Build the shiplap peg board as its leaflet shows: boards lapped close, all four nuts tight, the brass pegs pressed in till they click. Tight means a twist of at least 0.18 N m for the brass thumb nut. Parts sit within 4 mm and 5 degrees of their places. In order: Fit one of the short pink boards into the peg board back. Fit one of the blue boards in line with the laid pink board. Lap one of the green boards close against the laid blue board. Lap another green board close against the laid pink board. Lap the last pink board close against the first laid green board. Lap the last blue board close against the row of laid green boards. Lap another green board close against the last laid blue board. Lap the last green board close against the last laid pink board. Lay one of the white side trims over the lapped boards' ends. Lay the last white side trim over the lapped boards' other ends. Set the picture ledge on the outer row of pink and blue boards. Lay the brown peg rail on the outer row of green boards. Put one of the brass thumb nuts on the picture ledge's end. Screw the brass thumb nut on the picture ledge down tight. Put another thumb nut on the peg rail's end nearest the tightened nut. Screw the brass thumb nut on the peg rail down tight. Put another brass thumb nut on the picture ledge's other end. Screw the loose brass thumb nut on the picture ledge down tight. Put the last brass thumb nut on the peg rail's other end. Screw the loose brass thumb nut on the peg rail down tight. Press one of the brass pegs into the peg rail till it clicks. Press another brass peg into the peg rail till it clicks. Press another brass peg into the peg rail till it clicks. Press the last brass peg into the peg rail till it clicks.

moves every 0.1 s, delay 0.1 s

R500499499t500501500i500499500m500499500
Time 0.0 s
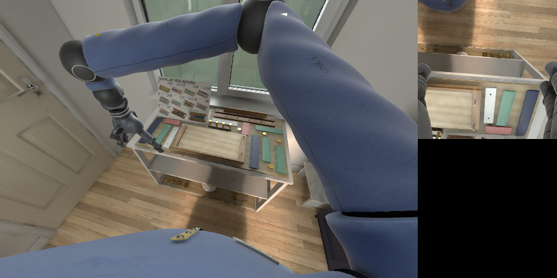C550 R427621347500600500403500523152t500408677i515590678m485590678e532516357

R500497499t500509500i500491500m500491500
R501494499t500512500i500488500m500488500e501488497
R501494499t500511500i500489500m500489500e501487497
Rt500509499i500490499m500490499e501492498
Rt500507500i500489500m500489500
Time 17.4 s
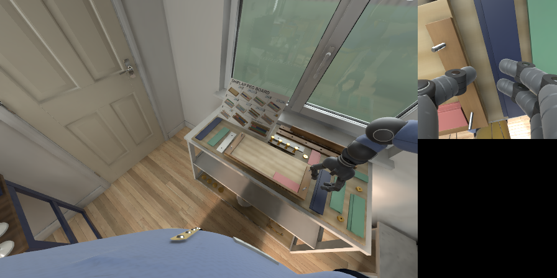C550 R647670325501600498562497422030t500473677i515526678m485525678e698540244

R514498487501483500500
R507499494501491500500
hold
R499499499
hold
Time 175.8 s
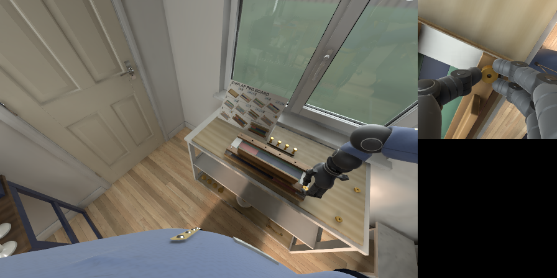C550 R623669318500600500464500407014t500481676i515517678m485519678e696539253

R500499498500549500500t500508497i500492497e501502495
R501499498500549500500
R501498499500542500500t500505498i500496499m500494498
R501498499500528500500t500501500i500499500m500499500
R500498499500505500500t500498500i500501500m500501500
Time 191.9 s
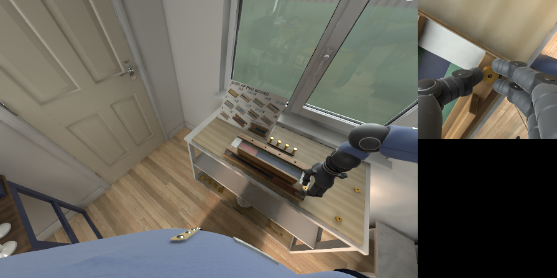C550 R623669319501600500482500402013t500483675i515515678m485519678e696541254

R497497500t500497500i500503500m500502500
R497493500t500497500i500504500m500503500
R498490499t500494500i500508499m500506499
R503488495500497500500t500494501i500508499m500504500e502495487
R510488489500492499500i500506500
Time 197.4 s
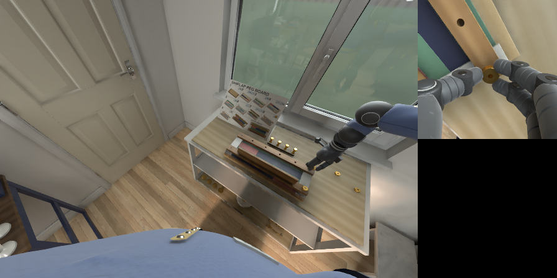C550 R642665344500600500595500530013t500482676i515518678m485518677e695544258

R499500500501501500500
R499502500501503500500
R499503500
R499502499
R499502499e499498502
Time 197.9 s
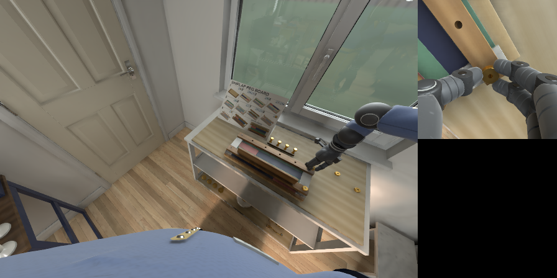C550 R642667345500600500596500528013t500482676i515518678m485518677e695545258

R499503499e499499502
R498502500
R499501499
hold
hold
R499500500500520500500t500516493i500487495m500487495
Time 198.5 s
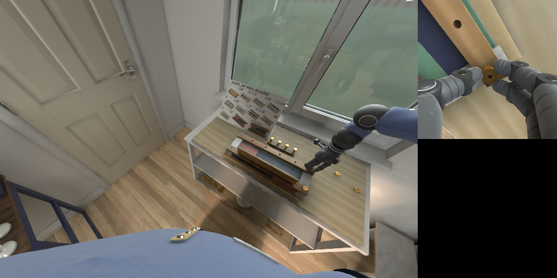C550 R642668345500600500596500528013t500482676i515517677m485518677e695544259

R499500500500540500500t500514494i500488496m500489496
R499499501500549501500t500513495i500490496m500490496
R499499501500550501500t500512496i500490497m500490497
R499499500500551500500i500491497m500491497e500501500
R500499500500550500500t500511496
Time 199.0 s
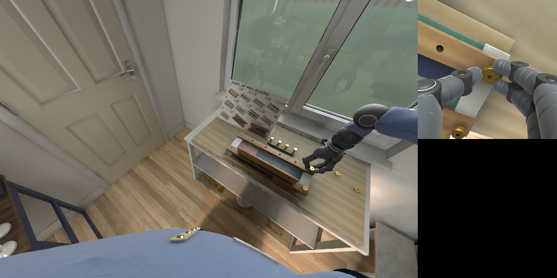C550 R642668345500600500594500465013t500482676i515517677m485518677e695547259

R500499501500550500500i500492497m500492497
R500499500500550501500
R500499500500550501500
R500499500500550500500e501501499
R500499500500550500500t500511496
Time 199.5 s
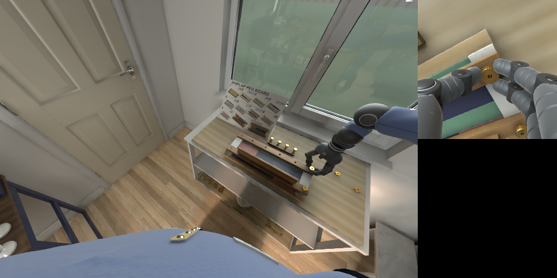C550 R643668346500600500529500404014t500481676i515517677m485518677e695548258

R500499500500549500500
R501499499500549500500
R501499499500550500500e501503498
R501499499500550500500
R500499499500550500500
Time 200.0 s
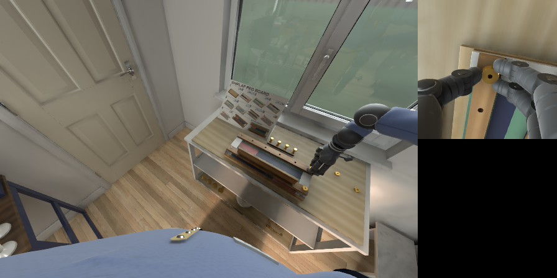C550 R644669346500600500443500418014t500482676i515517677m485518677e695550258

R500499498500550501500e501504497
R500499498500550501500
R500499498500550500500
R500500498500549500500
R500500498500549500500e501501497
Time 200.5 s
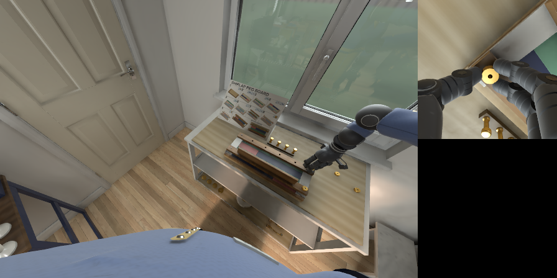C550 R644669345500600500400500495014t500482676i515517677m485519677e696552256

R500500498500550500500
R499500499500550500500
R499500499500550500500
R499500499500549500500e500504499
R499500499500549500500
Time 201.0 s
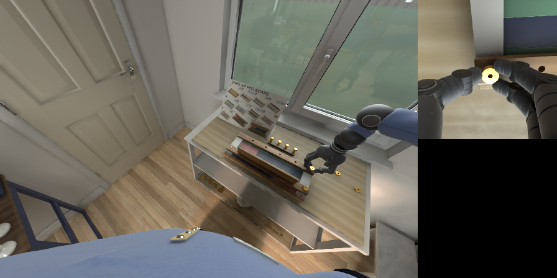C550 R644668344500600500434500575014t500482676i515518677m485518677e696552255

R499500499500548500500e500503499
R499500499500548500500
R498500500500548500500e500503500
R498500500500548500500
R498499500500548501500
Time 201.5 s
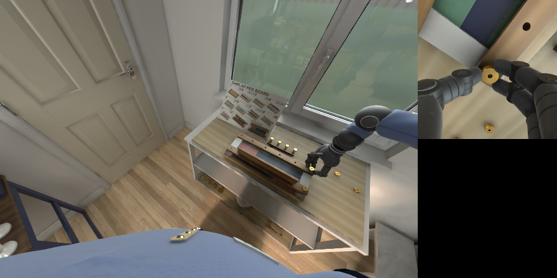C550 R643669344500600500516500599014t500482676i515518677m485518677e696554255

R499500500500540501500t500505498i500496499m500496499e500502499
R499500499500526500500t500501500i500500501m500499500
R500499499500502499500t500499500i500502500m500502500
R500500498500476500500t500498500i500503500m500503500
R501500498500458500500t500497500i500504500m500504500
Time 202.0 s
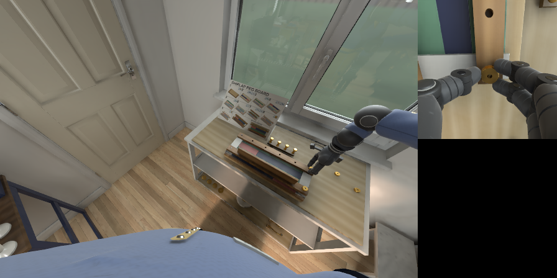C550 R643669344500600500564500576016t500480677i515518678m485519677e696555256

R501499499500452500500t500497500i500503500m500504500e500498500
R500498499500452499500m500501500
R500498500500452499500i500501499
R500498500500452500500t500498500i500501500m500500501e500498500
R500498500500452500500
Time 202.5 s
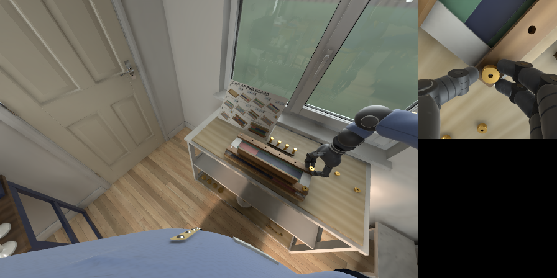C550 R644669344500600500488500599024t500476677i515523678m485522677e696554255

R501498500501452500500e500496500
R501499500501452499500m500501500
R500498501500452499500
R499498501500452499500
R499498501500451500500e500495501
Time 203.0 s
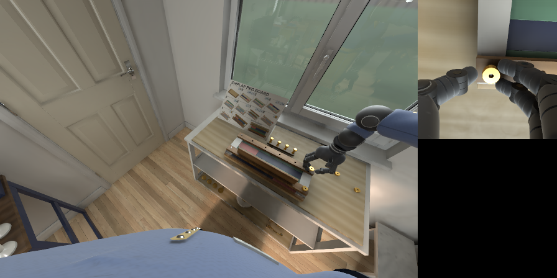C550 R644669344500600500416500554026t500475677i515524678m485523678e696553256

R499498500500450500500
R499497501500450500500
R498498501500450499500
R498498501501450499500e500497503
R497499501501451500500
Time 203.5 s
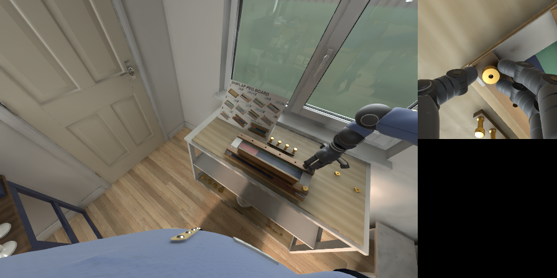C550 R644669345500600499406500467026t500475677i515524678m485524678e695551257

R498498501500451500500
R498499500500450499500
R497498500500450499500e499497503
R496498499500450500500
R497498499500451500500
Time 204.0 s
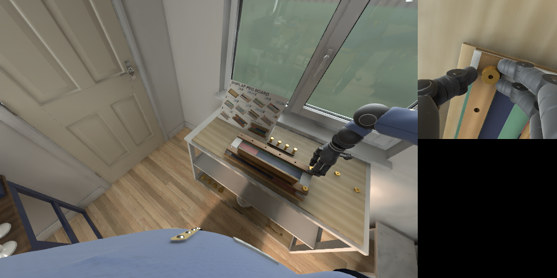C550 R644669346500600500468500405026t500475677i515524678m485524678e695549258

R497499499501451500500e500496499
R497498499501450500500
R497498499500450500500
R498499498500451499500
R498499498500451499500e501497499
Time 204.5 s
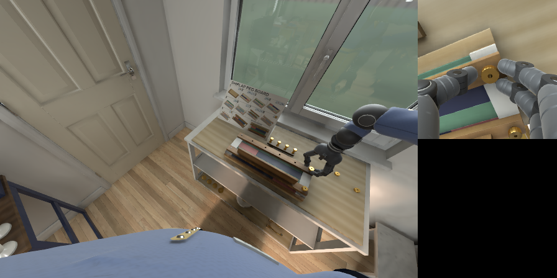C550 R643669346500600500555500416026t500475677i515524678m485524678e695548259

R498499498500450500500
R498498498500450500500t500505500i500496500m500495500
R499498497500450500500e500497499
R499498497500452500500t500505500i500496500
R499498499500464500500t500505500i500496500m500495500
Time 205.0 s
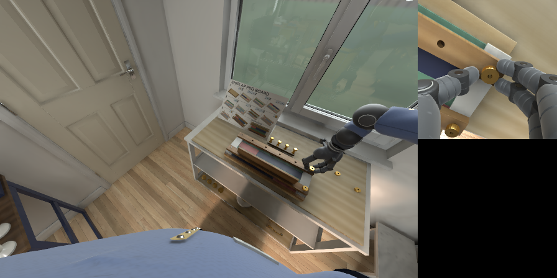C550 R642669345500600500600500492020t500478677i515521678m485521678e695546259

R499499499501479500500t500505500i500500501m500501500
R499499499501491500500t500504498i500497499m500498499
Rt500507497i500495498m500495498
Rt500509496i500493497m500492498
Rm500493498
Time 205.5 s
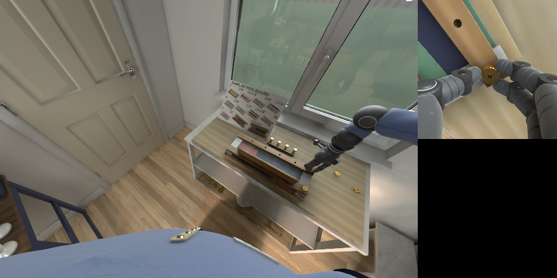C550 R642670344500600500596500528016t500481677i515519678m485519678e695546259

R499498500500503500500t500510497i500493498m500493498
R499498500500519500500
R499498500500537500500e499501501
R499498500500547500500t500510496m500492497
R499498501500550500500t500511495i500493497
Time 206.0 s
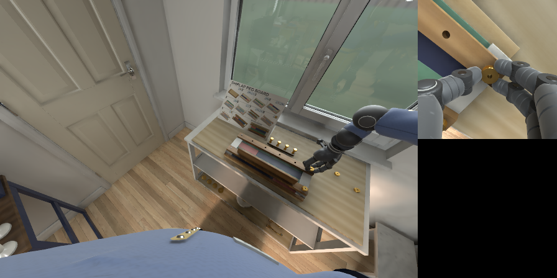C550 R642669345500600500600500493015t500481677i515518678m485518678e695546259

R500498501500550500500t500512495m500491497
R500498501500550500500t500511495e499502500
R500498500500550500500
R500497500500549500500
R501497500500550500500
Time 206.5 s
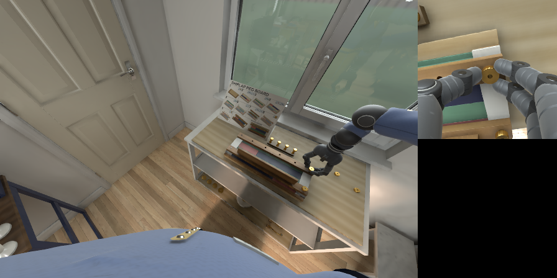C550 R643670345500600500556500417014t500481676i515518677m485518678e695548259

R501498500500550500500e501502498
R500497500500550500500
R500497500500550500500
R501497500500550500500
R501497499500549500500e501502497
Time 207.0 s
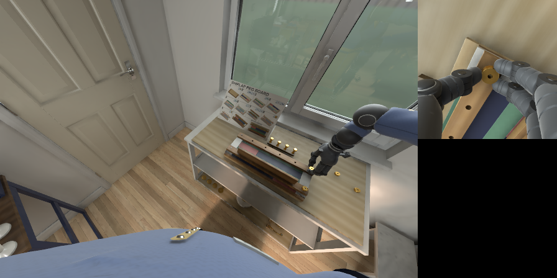C550 R643669346500600500468500405014t500482676i515518677m485518678e695549258

R500498499500549500500
R500497499500550500500
R500497498500550500500e501502497
R500498498500550500500
R500497498500550500500
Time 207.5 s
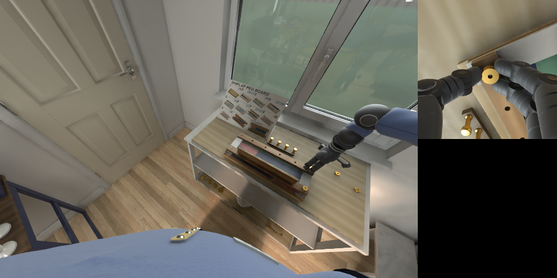C550 R644669345500600500406500466014t500482676i515519677m485518678e695550257

R500498498500550500500
R499498498500549500500e501503496
R499498498500550501500
R499498498500550500500
R499498498500550500500e500503499
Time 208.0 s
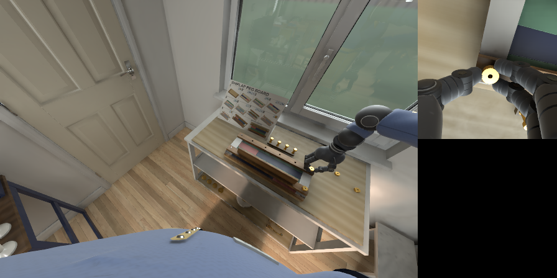C550 R644669344500600500416500554014t500482676i515519677m485518678e696552256

R498498499500549500500
R498498499500548500500
R498498499500548500500e500502500
R498498499500548501500
R498498499500548501500
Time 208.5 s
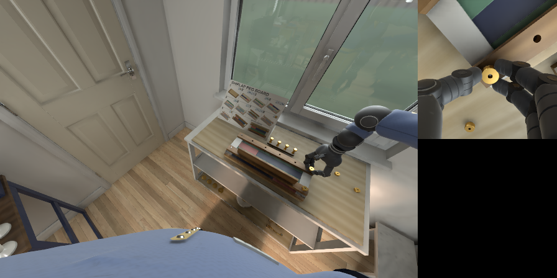C550 R643669344500600500488500599014t500482676i515519677m485518678e696554256

R498498499500548500500e500501500
R498498500500548500500
R498497500500541500500t500506498i500496499m500495498
R499498500500527500500t500501500i500499500m500499500
R499498499500505500500t500499500i500502500m500501500
